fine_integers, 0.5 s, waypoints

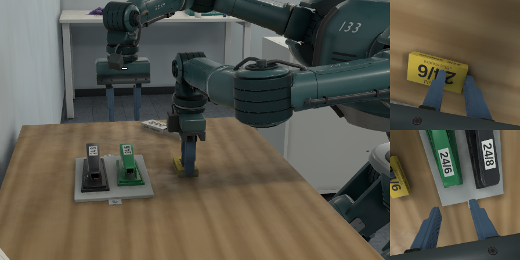R 536 -122 115, 0 -1 -100, 100 0 0, 42. L 411 -40 27, 0 -9 -100, 0 100 -9, 28. Base. Camera 613 1060 445, -18 -94 -29, -98 19 1
53645,-12243,11489,22188,22158,-197,4245,41078,-3966,2719,-32,31345,-1429,2759,0,0,0

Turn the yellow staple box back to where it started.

55928,-16604,11527,22195,22166,-206,4246,41115,-4223,5240,-1985,31263,-1288,6387,18,8,1
